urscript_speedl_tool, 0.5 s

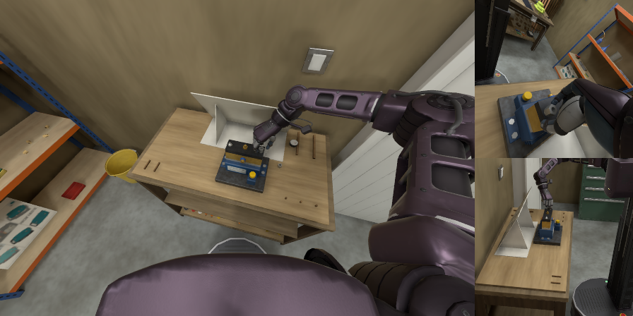R 88 462 338, 0 100 0, -94 0 -35, 19, tips 13 17 105, 13 61 105, 5 36 62, -8 34 55, -18 33 50. Base. Head 0 57. Camera 655, 0 84 54, 100 0 0

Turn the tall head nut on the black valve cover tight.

speedl(in_tool([0.000, 0.000, 0.000, 0.00, 0.00, 0.00]), a=5)
rq_move(229)
set_thumb([0.000, 0.018, 0.000])
set_index([0.000, -0.010, 0.000])
set_middle([0.000, 0.000, 0.000])
set_ring([0.000, 0.000, 0.000])
set_little([0.000, 0.000, 0.000])
set_base([0.000, 0.000, 0.000])
set_head([0.00, 0.00])
